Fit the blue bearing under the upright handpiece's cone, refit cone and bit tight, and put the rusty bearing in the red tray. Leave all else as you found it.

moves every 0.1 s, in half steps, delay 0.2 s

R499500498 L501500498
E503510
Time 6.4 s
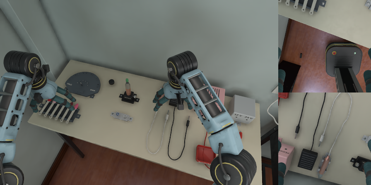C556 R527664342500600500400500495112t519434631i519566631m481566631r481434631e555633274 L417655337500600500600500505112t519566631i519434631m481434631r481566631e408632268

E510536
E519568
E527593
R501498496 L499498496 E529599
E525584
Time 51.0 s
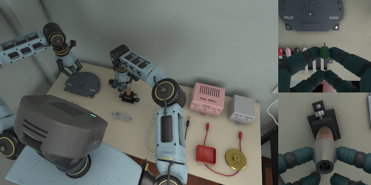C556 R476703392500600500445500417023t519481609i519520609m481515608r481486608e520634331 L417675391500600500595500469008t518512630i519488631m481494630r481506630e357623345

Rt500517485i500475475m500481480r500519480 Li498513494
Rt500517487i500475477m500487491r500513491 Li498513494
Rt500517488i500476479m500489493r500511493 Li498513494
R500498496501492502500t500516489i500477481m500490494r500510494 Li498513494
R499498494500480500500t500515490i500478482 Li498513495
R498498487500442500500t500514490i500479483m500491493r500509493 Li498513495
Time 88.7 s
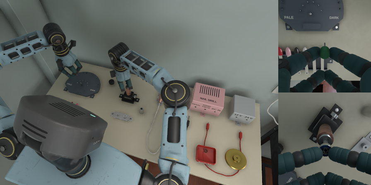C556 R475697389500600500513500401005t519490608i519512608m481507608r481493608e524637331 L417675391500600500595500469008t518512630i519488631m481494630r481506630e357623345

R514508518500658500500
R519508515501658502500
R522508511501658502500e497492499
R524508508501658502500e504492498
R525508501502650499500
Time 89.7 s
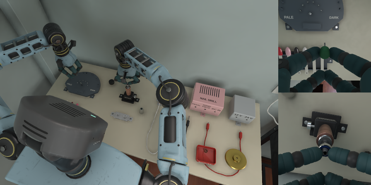C556 R481698394500600500402500518005t519490608i519511607m481507608r481493608e523635330 L417675391500600500595500469008t518512630i519488631m481494630r481506630e356623345

hold
hold
R493506499502450499500
R486508498502402499500
R480510497502364499500
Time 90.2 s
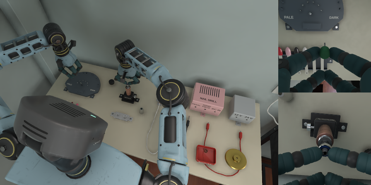C556 R481698394500600500401500516005t519490608i519511607m481507608r481493608e523635331 L417675391500600500595500469008t518512630i519488631m481494630r481506630e356623345

R478510491500348500500
R478512487500342500500
R480512483501340502500
R485512479501340502500
R490512476501340502500
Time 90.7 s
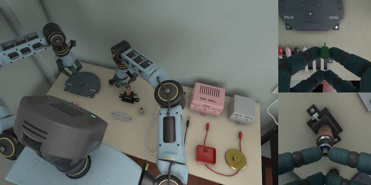C556 R477699393500600500432500426005t519490608i519511607m481507608r481493608e522637331 L417675391500600500595500469008t518512630i519488631m481494630r481506630e357623345

R494512474501340502500
R500512473500340500500
R506512472500338500500
R511512474500338500500
R515512477498338501500
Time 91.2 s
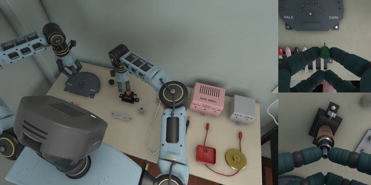C556 R476700388501600500534500406005t519490608i519511606m481507608r481493608e526638331 L417675391500600500595500469008t518512630i519488631m481494630r481506630e357623345

R520512481498340501500i500498502
R522512486498340501500
R526512489498340501500
R527512495498340501500
R527512500498340501500
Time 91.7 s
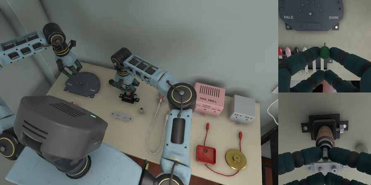C556 R479701385500600501599500487005t519490608i519512608m481507608r481493608e532640330 L417675391500600500595500469008t518512630i519488631m481494630r481506630e356623345

R526512507497338499500
R524512512497338499500e500510500
R520514517497338499500
R514516520497340499500
R509516522499340498500
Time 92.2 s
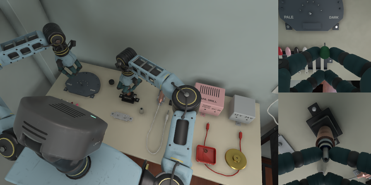C556 R483701387500600501557500582006t519490608i519512608m481507608r481493608e534641329 L417675391500600500595500469008t518512630i519488631m481494630r481506630e357623345

R506516521499352498500
R504518512499416498500i500496500
R504518500499494498500
R505516488499570498500
R503516480499618498500
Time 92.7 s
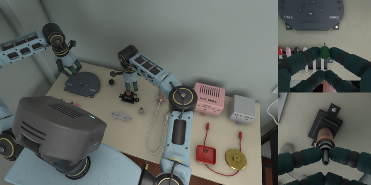C556 R484701390499600500485500599006t519490607i519512608m481507608r481493608e532643330 L417675391500600500595500469008t518512630i519488631m481494630r481506630e357623345

R500516478498644496500
R496514475496654497500
R493514477497656499500
R489514479497658499500e496492500
R485514483497658499500
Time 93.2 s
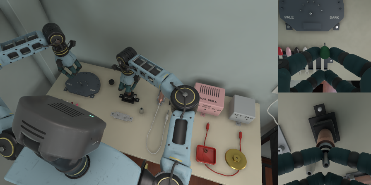C556 R482702387499600500569500572006t519490607i519512607m481507608r481493608e534642329 L417675391500600500595500469008t518512630i519488631m481494630r481506630e357623345

R480512488497650499500
R487514491497610499500
R493514495497564499500
hold
R500516496
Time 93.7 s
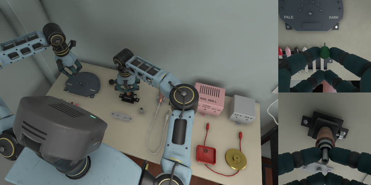C556 R479701385500600501600500493006t519490608i519512607m481507608r481493608e532640329 L417675391500600500595500469008t518512630i519488631m481494630r481506630e357623345

hold
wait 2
R502498495t500501500i500498500m500499499r500501499
R502480495t500499500i500499500m500499500r500499500
R502464495t500498500i500502500m500502500r500498500
R502452495t500495500i500505500m500505500r500496500
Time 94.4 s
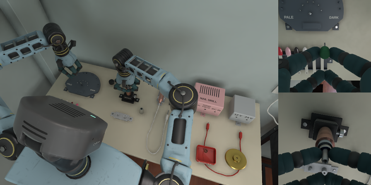C556 R479701385500600500599500488006t519490608i519512607m481507608r481493608e532639329 L417675391500600500595500469008t518512630i519488631m481494630r481506630e357623345

R502462495t500490500i500511501m500514500r500487500
Rt500489501i500510502m500515501r500485501
Rt500492501 Li499514494
Rm500507500r500493500 Li499514494
Rm500503500 Li499514494
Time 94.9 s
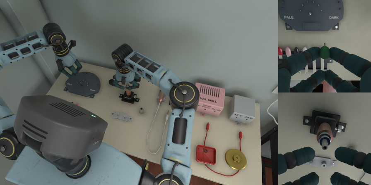C556 R479695385500600500599500488027t519479608i519522608m481520609r481480609e532637329 L417675391500600500595500469008t518512630i519488631m481494630r481506630e356623345

R501498497t500499500i500501500 Li499514494
R506492490 Li499514494
R518480477 Li499514494
R534474453 Li498514494
R557478426 Li498514494
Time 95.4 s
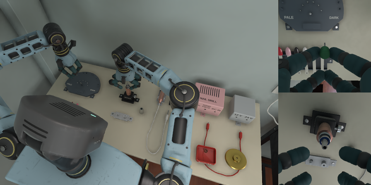C556 R480694384500600500599500489032t519476609i519524609m481524609r481476609e533636329 L417675391500600500595500469008t518512630i519488631m481494630r481506630e356623345

R572492407 Li498514494
R580510396 Li498514494
R570540408 Li498514494
R549580433 Li498514494
R528608459 Li498514494
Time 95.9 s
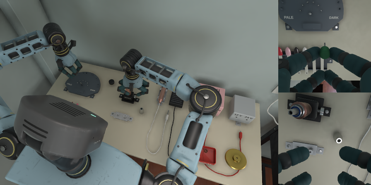C556 R491693370500600501599500489032t519476609i519524609m481524609r481476609e552634319 L418675391500600500595500469008t518512630i519488631m481494630r481506630e356623345

R514618479 Li498514494
R505604488 Li498514494
R502578495 Li498514494
R500550496 Li498514494
Li498514494
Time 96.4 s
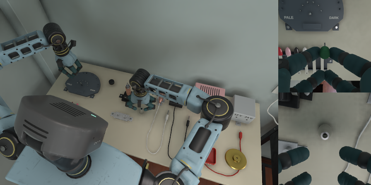C556 R496712363500600499599500488032t519476609i519524609m481524609r481476609e556643318 L417675391500600500595500469008t518512630i519488631m481494630r481506630e356623345

Li498514494
Li498514494
Li498514494
Lt501493497i498514494
R501502497 Li498514494
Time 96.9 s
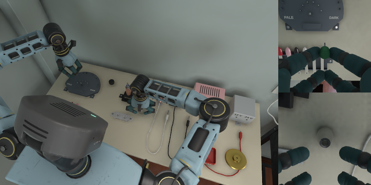C556 R496717363500600500599500489032t519476609i519524609m481524609r481476609e556645318 L417675391500600500595500469008t518512630i519488631m481494630r481506630e356623345

R503520496e498500501 Li498514494
R503540496e494512505 Li498514494
R504554498 Li498514494
R502558499 Li498514494
R501550497 Li498514494
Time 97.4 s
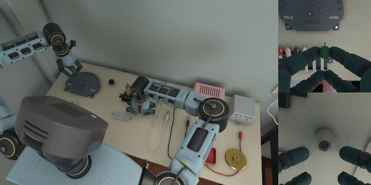C556 R496722363500600499599500489032t519476609i519524609m481524609r481476609e555646319 L417675391500600500595500469008t519512630i519488631m481494630r481506630e356623345

R501538497 Li498514494
R501522497 Li498514494
Li498514494
Li498514494
Li498514494
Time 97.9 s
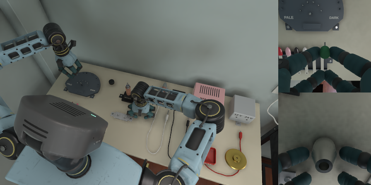C556 R496730363500600499599500489032t519476609i519524609m481524609r481476609e554650319 L417675391500600500595500469008t519512630i519488631m481494630r481506630e356623345

Li499514494
Li499514494
Rt500511500i500489500m500489500r500511500 Li499514494
Rt500505497i500492496m500492496r500508496 Li499514494
Rt500503500i500497500m500496500r500504500
Ri500501500m500496500r500505500
Rt500499501r500503502
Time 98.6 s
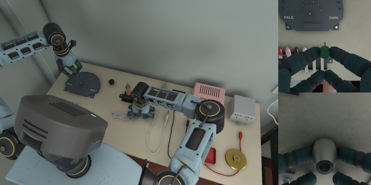C556 R496730363500600500599500489022t519480608i519519608m481517607r481483607e555650319 L417675391500600500595500469008t519512630i519488631m481494630r481506630e356623345

Rt500502499i500496498m500498499r500502499
Rt500510493i500484489m500488490r500512490
Rt500517487i500476479m500480481r500520480
Rt500518484i500475475m500480479r500520479
Rt500516487i500477478m500488491r500511491
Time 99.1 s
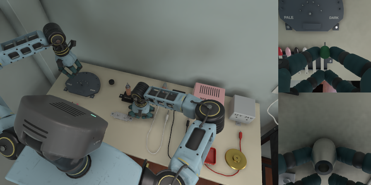C556 R496730363500600500599500489019t519482607i519517607m481505601r481494601e555650319 L417675391500600500595500469008t519512630i519488631m481494630r481506630e356623345

R501492497t500517487i500476478m500489493r500511493
R501476497t500516489i500477480m500489494r500511494
R504450498500488500500m500490493
R506418499500466500500t500515490i500478482r500510492
R511392499500434500500t500514491i500479483m500491492r500509492
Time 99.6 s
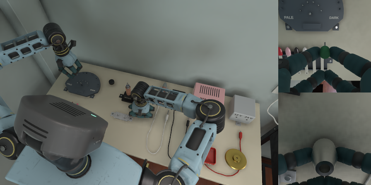C556 R496727363500600500599500490018t519483607i519517608m481505603r481495603e555648319 L417675391500600500595500469008t519512630i519488631m481494630r481506630e356623345

R516378501500404500500t500513492i500479484m500492493r500508493
R518374504500382500500i500480485m500493494r500507494
R516378510500372500500i500481485
R509386522500366500500t500512493i500481486m500494495r500506495
R496398540500364500500i500482486
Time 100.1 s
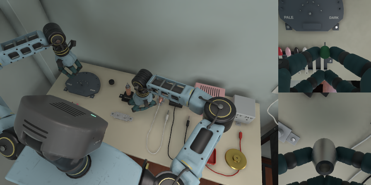C556 R499704364500600500587500550018t519483608i519517608m481505603r481495603e558639316 L417675391500600500595500469008t519512630i519488631m481494630r481506630e356623345

R477422561499364498500e449476533
R456452585499364498500i500482487m500494496e419490553
R439478601500368500500m500495496r500505496e395500563
R427496612500372500500t500511493i500483487e374516565
R433508597501396502500e381520552
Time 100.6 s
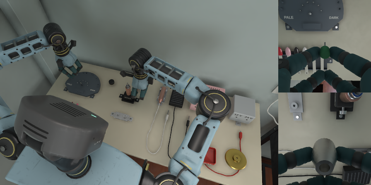C556 R494689377500600499511501599018t519483608i519517608m481505603r481495603e548635322 L418675391500600500595500469008t519512630i519488631m481494630r481506630e356623345

R448518569503432501500
R469520541
hold
hold
hold
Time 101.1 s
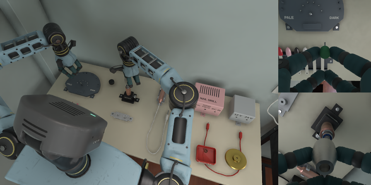C556 R484692391500600499465501594019t519483608i519517608m481505603r481494603e531638330 L417675391500600500595500469008t519512630i519488631m481494630r481506630e356623345

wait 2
R501500497
R503504496
R503510496
R503512496
R503514496
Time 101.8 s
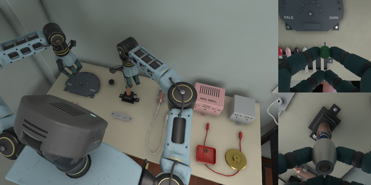C556 R484693391500600500465500594019t519483608i519517608m481505603r481494603e531638330 L417675391500600500595500469008t519512630i519488631m481494630r481506630e356623345

R503514496
R503514496
R503514496
R503514496
R501512497
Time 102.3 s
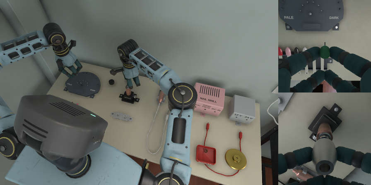C556 R485696391500600500465500594019t519483608i519517608m481505603r481494603e531640330 L417675391500600500595500469008t519512630i519488631m481494630r481506630e356623345

R501512497 Lt499492497i501514494
R501514497 Li501514494
R501514497 Li501514494
R501514497 Li501514494
R501514497 Li501514494
